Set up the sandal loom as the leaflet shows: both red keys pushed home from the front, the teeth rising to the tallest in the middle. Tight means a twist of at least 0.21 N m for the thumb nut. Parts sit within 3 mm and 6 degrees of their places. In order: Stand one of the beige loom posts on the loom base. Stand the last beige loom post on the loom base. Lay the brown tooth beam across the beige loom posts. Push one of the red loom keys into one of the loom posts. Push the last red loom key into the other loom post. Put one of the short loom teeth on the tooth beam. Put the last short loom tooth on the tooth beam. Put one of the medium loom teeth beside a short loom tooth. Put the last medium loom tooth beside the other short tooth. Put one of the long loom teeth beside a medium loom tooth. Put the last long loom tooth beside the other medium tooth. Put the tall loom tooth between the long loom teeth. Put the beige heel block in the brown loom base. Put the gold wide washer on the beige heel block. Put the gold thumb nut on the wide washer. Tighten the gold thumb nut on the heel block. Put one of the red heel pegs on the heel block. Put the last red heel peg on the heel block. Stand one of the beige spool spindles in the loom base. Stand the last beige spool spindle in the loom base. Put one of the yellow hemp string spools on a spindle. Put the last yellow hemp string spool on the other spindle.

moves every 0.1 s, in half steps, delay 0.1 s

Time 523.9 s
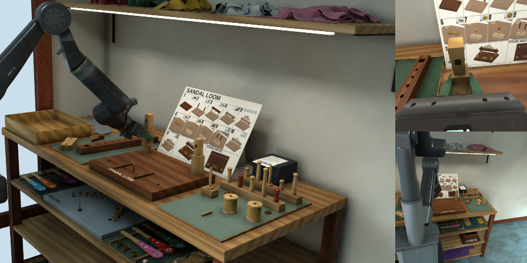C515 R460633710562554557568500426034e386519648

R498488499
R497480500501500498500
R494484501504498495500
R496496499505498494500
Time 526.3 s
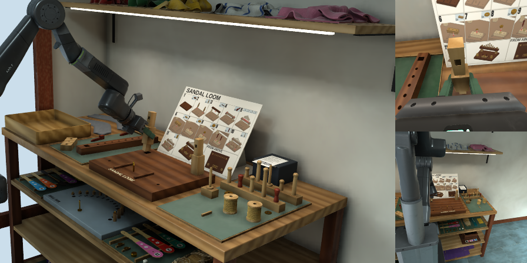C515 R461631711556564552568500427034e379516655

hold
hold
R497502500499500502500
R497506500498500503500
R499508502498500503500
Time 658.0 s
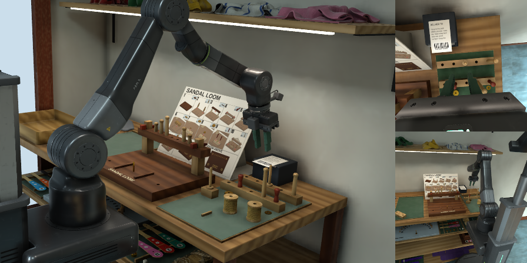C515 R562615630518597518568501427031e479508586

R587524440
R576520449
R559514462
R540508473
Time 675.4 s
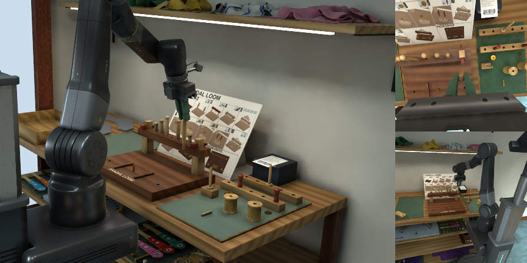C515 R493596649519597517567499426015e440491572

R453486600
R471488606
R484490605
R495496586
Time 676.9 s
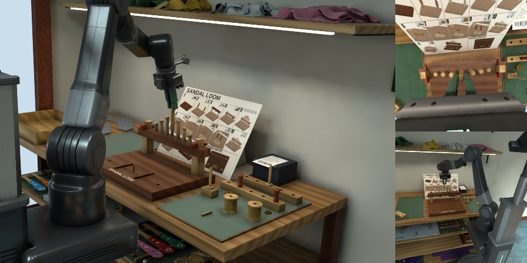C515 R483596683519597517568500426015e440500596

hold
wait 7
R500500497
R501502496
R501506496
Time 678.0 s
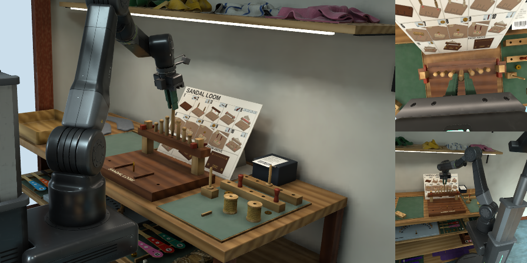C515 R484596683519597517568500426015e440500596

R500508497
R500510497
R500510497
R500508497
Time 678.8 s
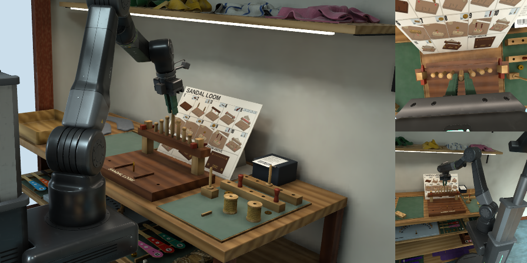C515 R484600683519597517568500426015e440501597

R500510497
R500510497
R500508497
R500508497
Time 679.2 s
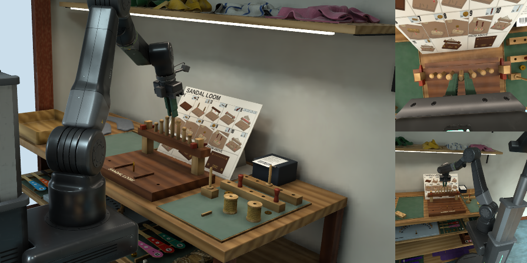C515 R484603683519597517568500426015e441501598

hold
R500508497500500500500
hold
hold
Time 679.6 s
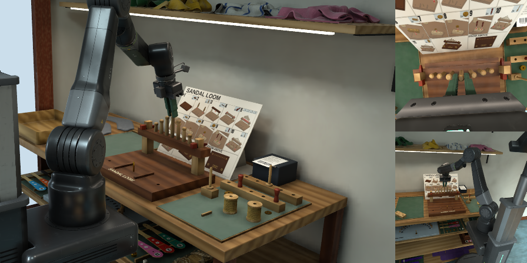C515 R483603683519597517568500426015e440501598

R501500498500500500500
hold
hold
hold
R500498497
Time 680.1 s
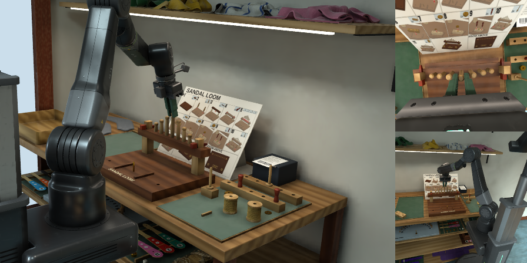C515 R484603683519597517568500426015e440501598

hold
hold
hold
R500498497500500500510
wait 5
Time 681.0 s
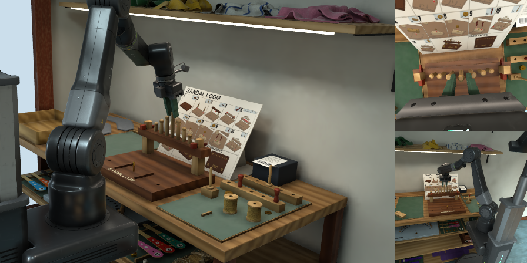C515 R483603683520597517568499426025e440501598

R500496497
R496482492
R489466492
R471454496500496500500
R452454507500492500540
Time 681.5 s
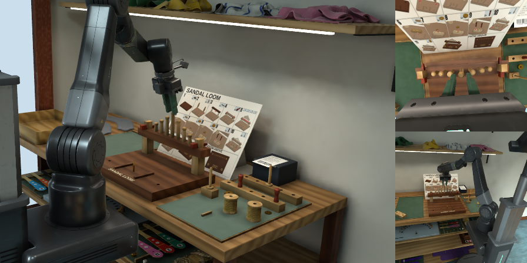C515 R482598682519597517568500427025e440500596

R429470525500488500540
R411492539500484500540
R405510547499482502531
R407518548499480502500
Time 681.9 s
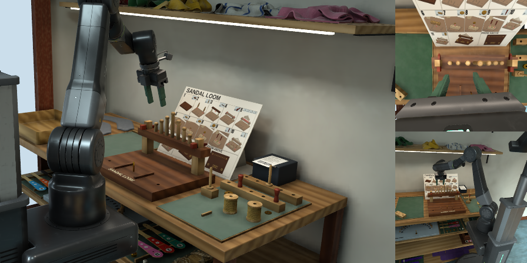C515 R463594690517597519576499435065e432500597

R408526546502478501500
R408530546502478501500
R409534545502478501500
R411538546502478501500
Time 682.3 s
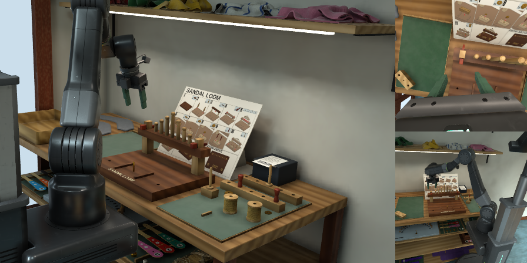C515 R446600699514597521584499446066e427503602

R412542544500476500500
R413544543500476500500
R413546543502476501500
R413546543502476501500
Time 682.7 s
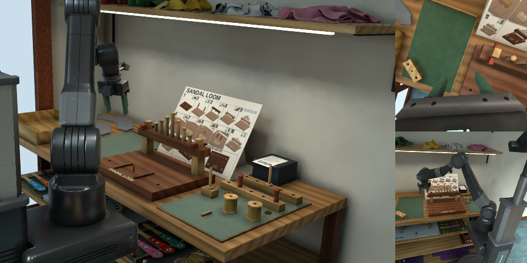C515 R427609708511597523592499462066e419510611

R413548543502476501500
R416548542502476501500
R416548542502478501500
R416548542502478501500
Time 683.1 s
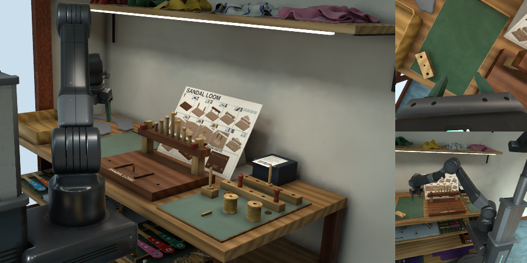C515 R408620718506597525598500478066e411519620

R414548541500480500500
R414548541500482500500
R416548542502482501500
R423544540502484501500
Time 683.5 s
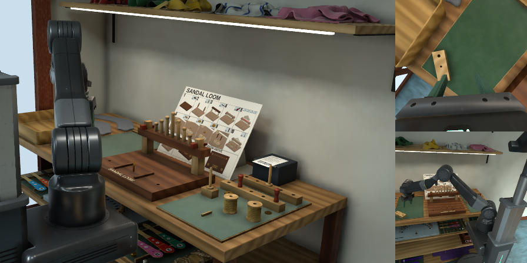C515 R389631727502597525600499493066e401532629

R437536531502488501500
R454526521502492501500
R469514514
R481508508
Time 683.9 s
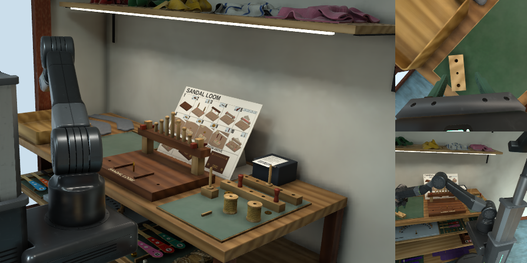C515 R377638734500597526600500501066e394544634

R492504504
R497500500
hold
hold
hold
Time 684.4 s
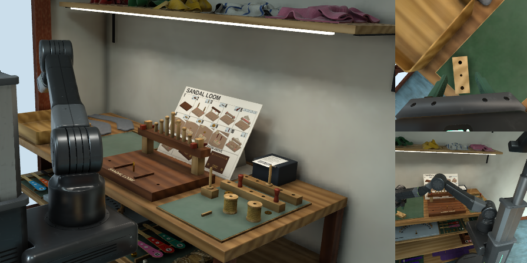C515 R375639735500597526600500501066e393547635

hold
hold
R501498498
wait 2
R500516497
R498536496
R498546496
R500542497
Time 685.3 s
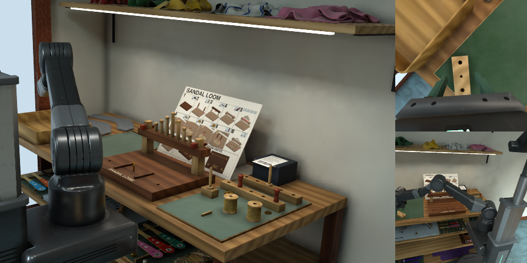C515 R375645735500597526600500501066e392549636

R500530497
R500520497
R501512498
R501506498500500500460
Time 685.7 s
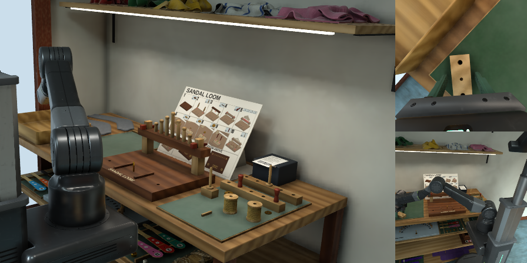C515 R375651735500597526600500501066e391553638

R501502498500500500460
R500500497500500500460
hold
hold
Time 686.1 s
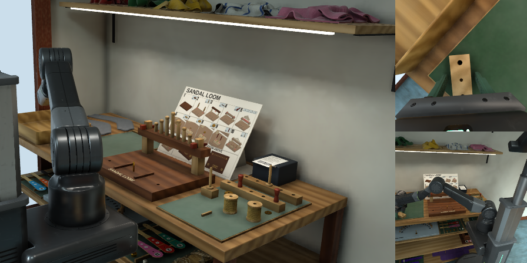C515 R375652735500597526600500501062e391554638

R501498498500500500460
R501498498500500500490
R501498498500500500490
R501498498500500500490
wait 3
R505482494
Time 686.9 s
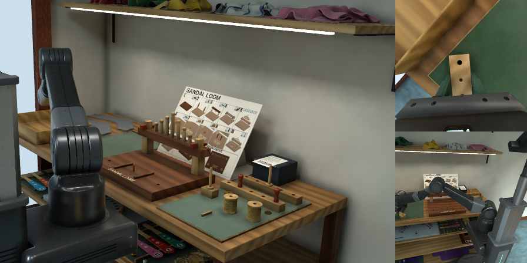C515 R375652735500597526600500501044e391554638

R511468486500498500500
R532462464500492500500
R554468441500488500500
R569472427500484500500
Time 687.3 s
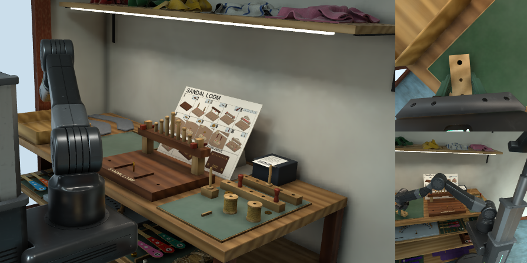C515 R379646730499597526600500505044e393547636

R573480419500482500500
R574484418500480500500
R577482417498478499500
R577482417498478499500
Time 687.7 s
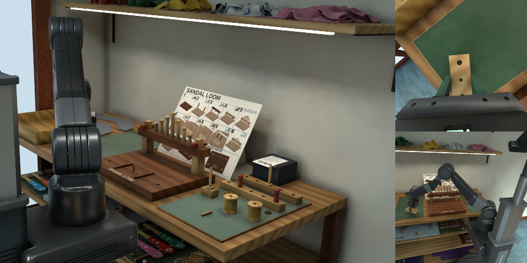C515 R395642713495596526598500519044e403529627

R577484417500476500500
R575484419500476500500
R575482419498476499500
R575482416498476499500
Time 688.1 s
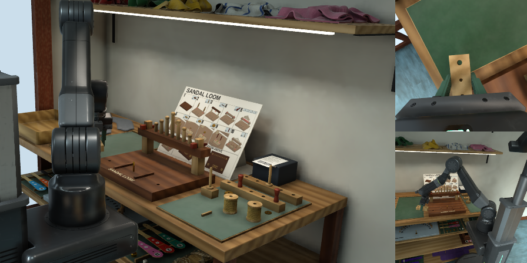C515 R412639696490596525593500536044e413517618

R575484416500474500500
R577484417500476500500
R575482419498478499500
R575482419498478499500
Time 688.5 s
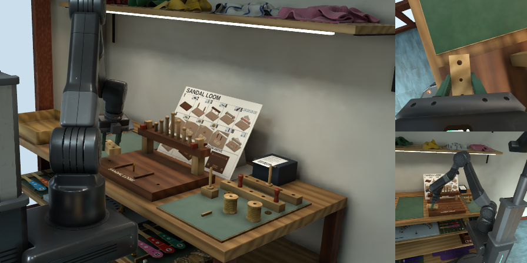C515 R428636679486596523585500552044e424508609

R575484419498478499500
R575488419500482500500
R570492423500484500500
R554496441498488499500
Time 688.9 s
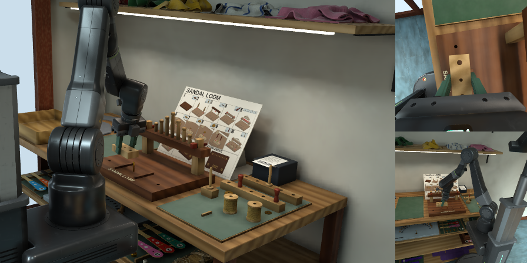C515 R444633662483596521577500564044e433502600

R537502460498492499500
R521508476
R511510486
R505508494
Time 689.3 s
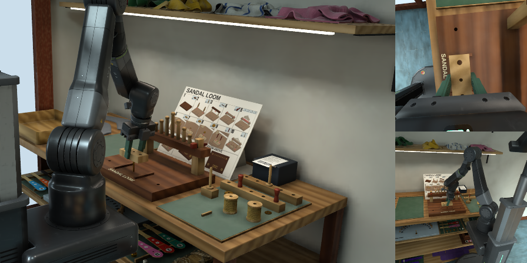C515 R452634654482597519573500568044e438500596

hold
hold
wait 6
R500500497
R500502497
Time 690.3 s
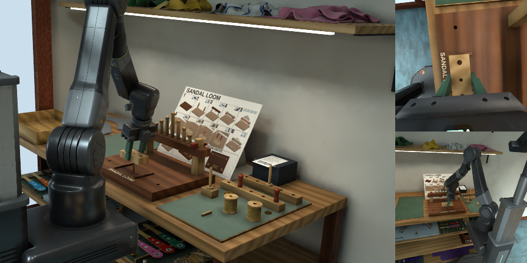C515 R452635654482597519573500568044e439500597

R498506499
R498508499
R500508497
R500508497
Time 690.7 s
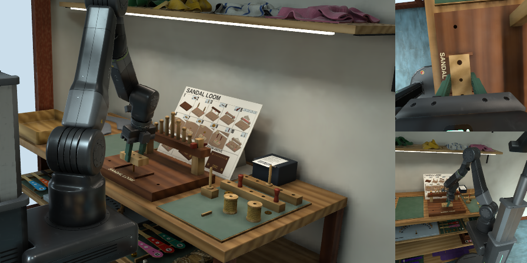C515 R452637654482597519573500568044e439501598

R500508497502500501500
R500508497
R500506497
R500506497
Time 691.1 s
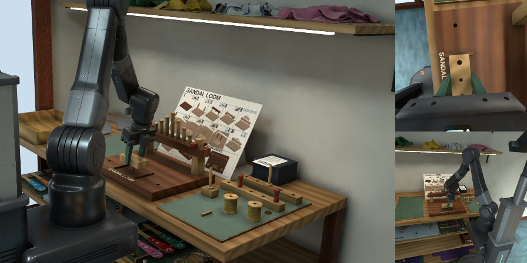C515 R452639654482596519573500568044e439502600

R501508498502500501500
R501508498
R501508498503500502500
R500510497
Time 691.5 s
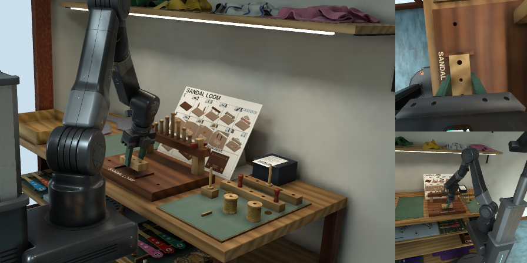C515 R452641654481596520573500568044e440503601

R500510497502500501500
R500508497
R501506498
R501504498
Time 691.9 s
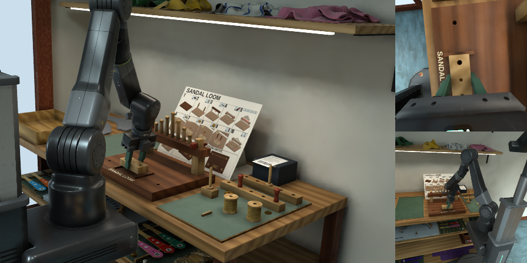C515 R452643654480596521574500568044e441504603

R501504496
R501504496
R500508497
R501508498498500499500
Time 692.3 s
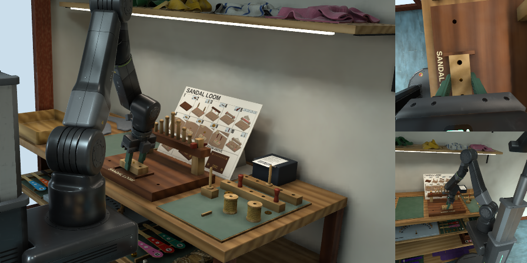C515 R452644654480596521574500568044e441505604

R501508498497500498500
R500508497497500498500
R500506497498500496500
hold
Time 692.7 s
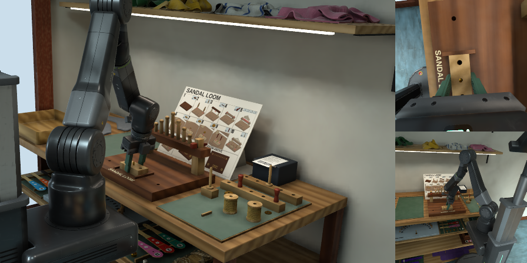C515 R452646654482597519574500568044e441506606

hold
R501498498
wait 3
R501500498500500500516
hold
hold
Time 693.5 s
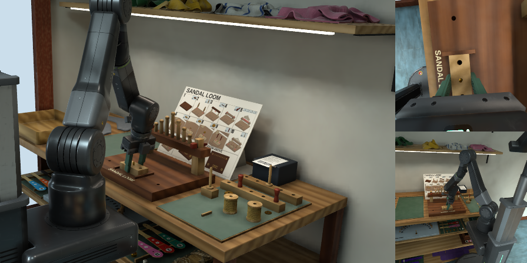C515 R452646654482597519574500568044e440506606

hold
R500498497
R502484494
R504466491
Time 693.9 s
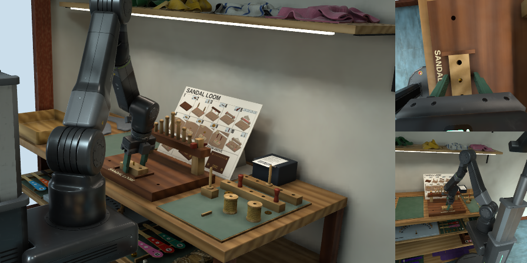C515 R452646654482597519574500568060e440506606

R518454483500504500500
R531452476497508500478
R552454467497516500500
R574458458496526499500
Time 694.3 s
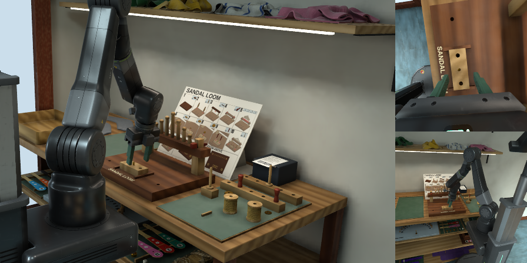C515 R459635649484597519578501563060e442500595

R587462450494532501500
R591466448493534500500
R590468450493536500500
R586472452493536500500
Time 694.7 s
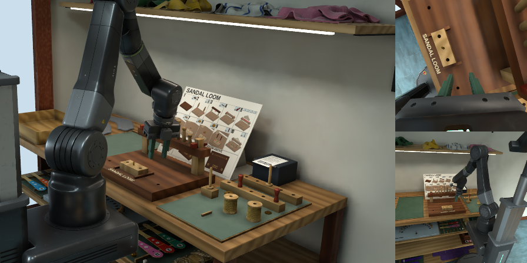C515 R475629640487597518589503545038e447497588

R583476452493538500500
R582480454493538500500
R581486455493536500500
R578490456491536498500
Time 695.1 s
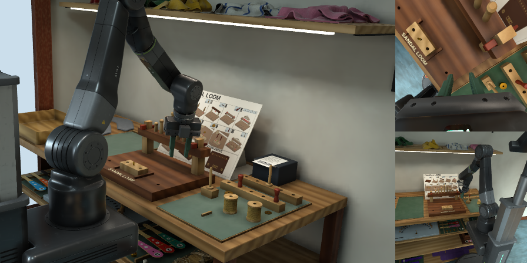C515 R493624631491598517598506518038e452496581

R578496456491538498500
R576500455493538500500
R578504456493536500500
R578508456493536500500
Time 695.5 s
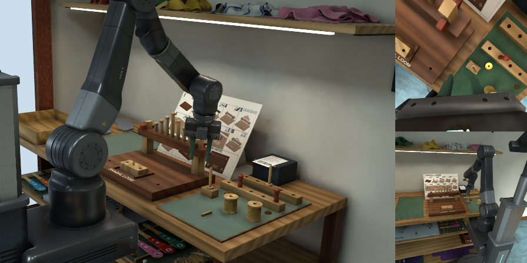C515 R510623621495599513599506490038e459497579

R578514456493538500500
R576518455493538500500
R576524455493536500500
R579528454493536500500
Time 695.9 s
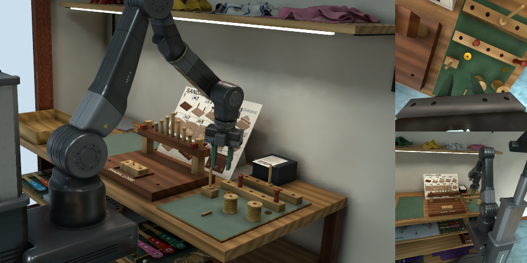C515 R530627611498600508592505460038e472502580

R582534451493536500500
R583538449493536500500
R584540451493534500500
R583538452494532498500
